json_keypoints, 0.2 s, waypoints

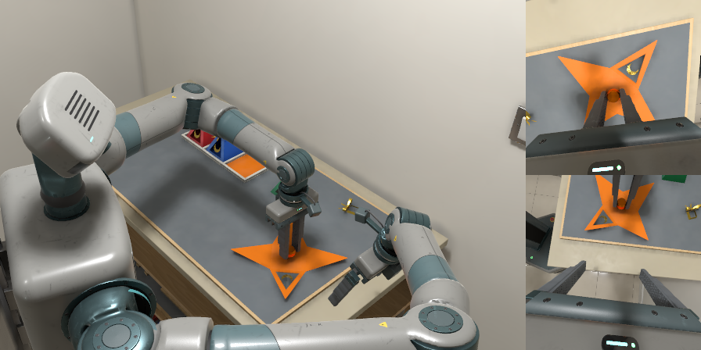R 612 -19 102, -10 36 -93, 96 28 0, 128. L 553 191 40, 0 0 -100, -96 -28 0, 30. Base. Camera 39 -761 1115, 33 72 -61, 91 -40 2
{"right": {"points": [624.5, -62.1, 212.9, 541.5, -39.3, 101.3, 683.5, 1.6, 101.9]}, "left": {"points": [552.5, 191.5, 159.9, 528.5, 184.3, 39.9, 576.7, 198.2, 39.9]}, "base": [0.0, 0.0, 0.000]}

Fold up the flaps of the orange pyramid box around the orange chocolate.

{"right": {"points": [624.4, -62.0, 212.9, 541.4, -39.2, 101.3, 683.4, 1.7, 101.9]}, "left": {"points": [552.1, 191.3, 146.8, 529.6, 184.4, 26.8, 575.1, 197.6, 26.8]}}
